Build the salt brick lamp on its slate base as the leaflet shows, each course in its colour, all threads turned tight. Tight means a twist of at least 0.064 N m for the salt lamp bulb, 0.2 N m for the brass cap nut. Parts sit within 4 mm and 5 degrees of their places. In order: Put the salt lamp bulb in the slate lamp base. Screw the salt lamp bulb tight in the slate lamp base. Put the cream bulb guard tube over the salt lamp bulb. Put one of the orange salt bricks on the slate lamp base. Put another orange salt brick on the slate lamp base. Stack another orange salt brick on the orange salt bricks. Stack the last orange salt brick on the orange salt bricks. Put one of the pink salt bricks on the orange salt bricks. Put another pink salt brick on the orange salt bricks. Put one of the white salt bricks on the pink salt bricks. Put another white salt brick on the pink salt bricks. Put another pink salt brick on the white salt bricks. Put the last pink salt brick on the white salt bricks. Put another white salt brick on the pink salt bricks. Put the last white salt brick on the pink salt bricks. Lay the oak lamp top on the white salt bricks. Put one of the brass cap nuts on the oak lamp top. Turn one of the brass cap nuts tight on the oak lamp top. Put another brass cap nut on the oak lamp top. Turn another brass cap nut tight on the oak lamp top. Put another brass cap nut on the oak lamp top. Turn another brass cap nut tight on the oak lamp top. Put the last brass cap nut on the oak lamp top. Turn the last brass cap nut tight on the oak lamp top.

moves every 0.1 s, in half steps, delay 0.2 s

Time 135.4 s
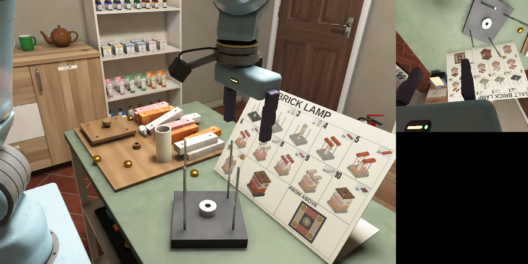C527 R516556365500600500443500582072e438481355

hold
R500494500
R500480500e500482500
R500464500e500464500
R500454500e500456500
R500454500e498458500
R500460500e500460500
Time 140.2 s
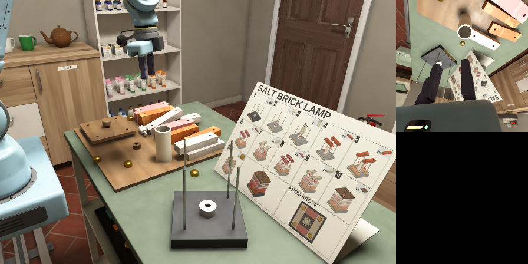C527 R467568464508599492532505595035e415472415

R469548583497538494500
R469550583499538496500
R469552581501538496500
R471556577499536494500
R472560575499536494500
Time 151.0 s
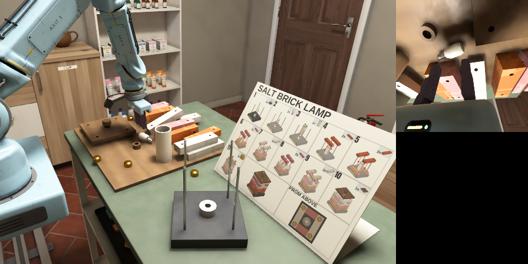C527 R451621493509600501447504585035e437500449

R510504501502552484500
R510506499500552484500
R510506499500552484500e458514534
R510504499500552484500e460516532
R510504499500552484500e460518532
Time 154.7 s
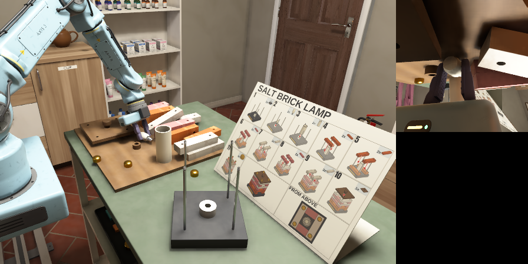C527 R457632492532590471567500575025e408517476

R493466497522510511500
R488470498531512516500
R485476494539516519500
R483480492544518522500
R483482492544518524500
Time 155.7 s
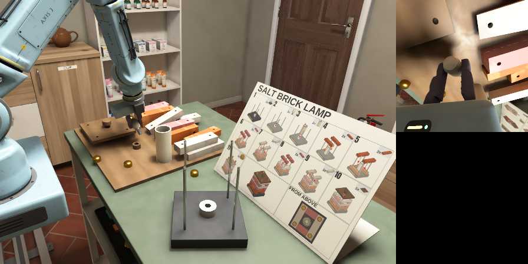C527 R450619489504597524585484550025e433495446

R485490492535514517500e589524415
R484494488539514521500e593540412
R480496487544516522500e602560405
R478498487546518524500e608586396
R480500489546518522500e604610394
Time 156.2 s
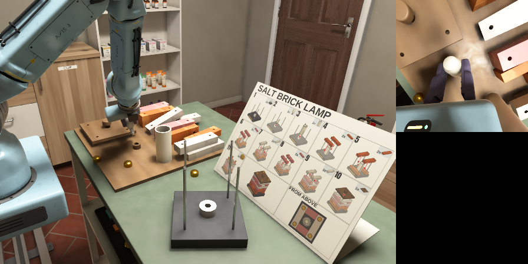C527 R446616486494583556593485532025e456500423

R484502488546516522500e593624400
R486504488544516522500e578636408
R489506492537514517500
R491506495528510512500
R493502497515506508500
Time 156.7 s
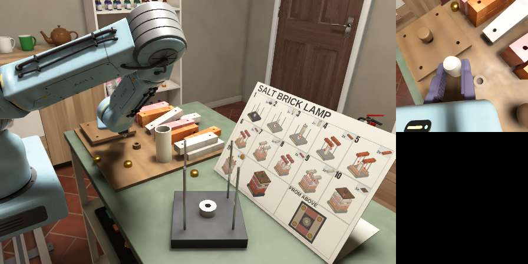C527 R442616483492552585599496512025e481528397

R500502498507502503500
hold
hold
hold
hold
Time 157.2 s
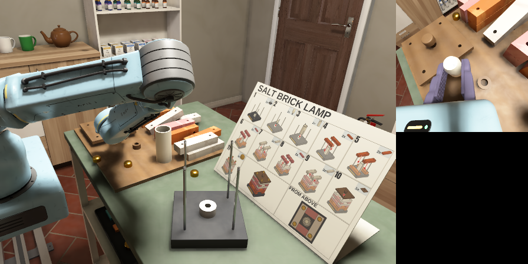C527 R441617482493543590600499508025e486542389

hold
R515502494
R533504489
R546508483
R550510483498500502500
R538510486
R523508491
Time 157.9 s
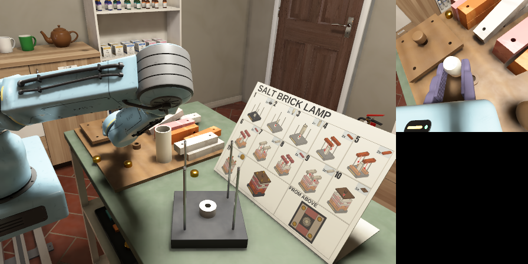C527 R449618480493543590600499508025e486543382

R510504497
hold
hold
R498502500
R498506500
R500508502
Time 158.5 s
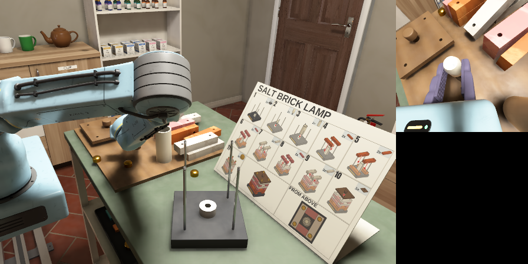C527 R453620478493544590600500508025e486545376

R500510502
R500510500
R500500500
hold
hold
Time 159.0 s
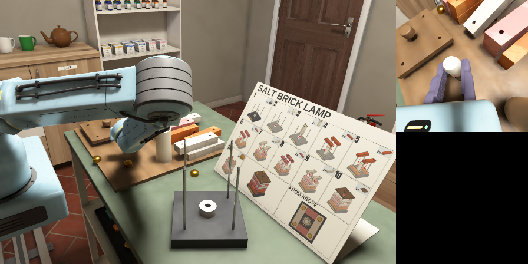C527 R453622478493544590600500508025e486547376

hold
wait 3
R500496500
R498490500
R490486501
R481484507
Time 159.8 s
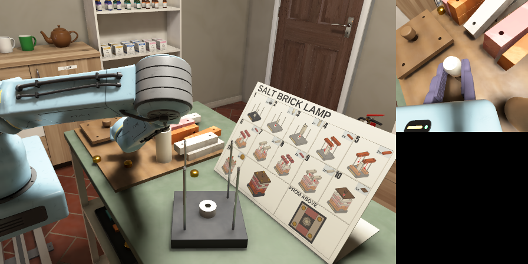C527 R453621478493544590600500508025e486546376

R467486513
R456490516
R458494514
R465496511
R483498506
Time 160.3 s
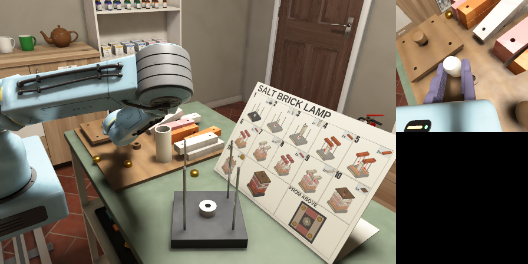C527 R446617481493544590600500508025e486543383

R494500503
hold
hold
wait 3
R515502494
R531506488
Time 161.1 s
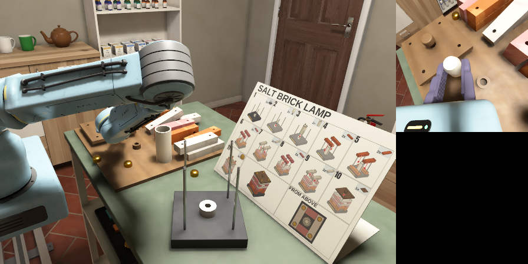C527 R442617482493544590600500508025e486543387

R544508484e498502458
R548510485
R536510487
R521510491
R510506497
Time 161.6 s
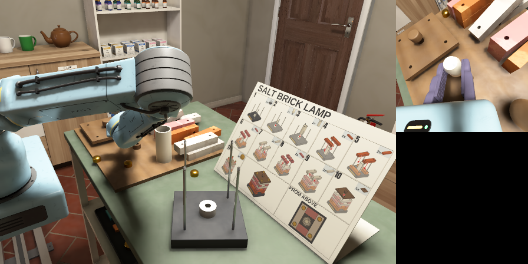C527 R451619479493544590600500508025e486544379

hold
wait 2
R500502502
R500506502
R500510500
R500510500
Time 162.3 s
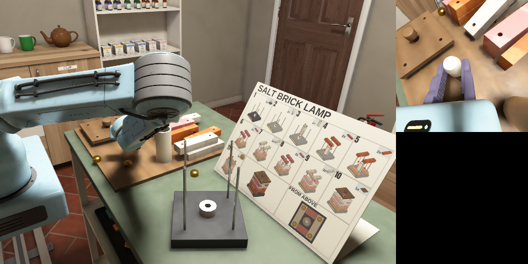C527 R453620478493544590600500508025e486545376

R500510500
R500510500
R500510500
R500510500
R500510500
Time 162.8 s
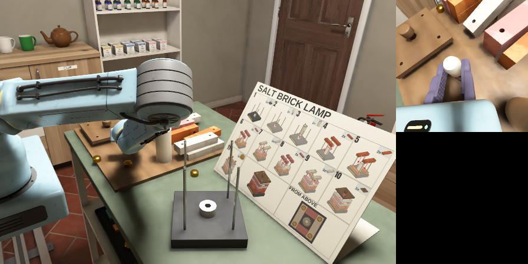C527 R453623478493544590600500508025e486548376

R500510500
R500508500
R500500500
hold
hold
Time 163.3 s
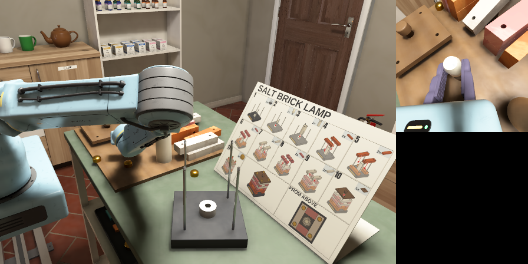C527 R453625478493543590600500508025e487551376

hold
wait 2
R502500500500500500511
hold
R502500502
hold
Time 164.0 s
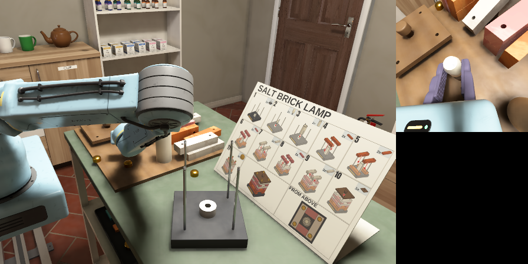C527 R453625478493544590600500508028e487550376

hold
hold
hold
hold
R502486488
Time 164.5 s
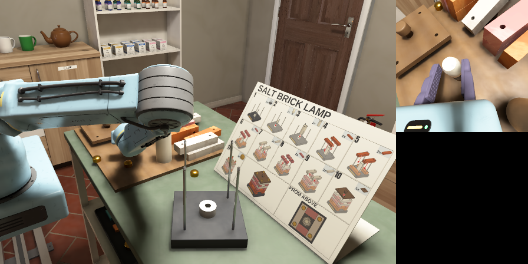C527 R454625478493544590600500508036e487550376

R503470477498500498500
R502460473492500499500
R503460475482500499500
R504466483471500498500
R499474496461500497500
